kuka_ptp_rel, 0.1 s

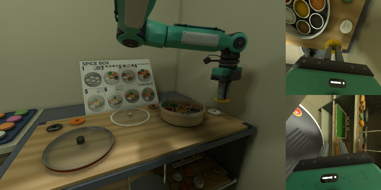R joints -4 6 -93 41 -139 -27 67, 52 96 519, 22 81 -55, 29 48 83, 34. L joints 66 32 -88 101 67 -84 112, 536 105 945, 1 0 -100, 66 -75 0, 13. Torso joints 785. Base. Camera -72 239 1127, 89 32 -31, 34 -94 -2

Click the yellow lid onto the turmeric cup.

L: PTP_REL {A1 -0.34, A2 2.96, A3 0.35, A4 1.34, A5 0.09, A6 0.45, A7 -1.59}
L: GRIP(0.0)
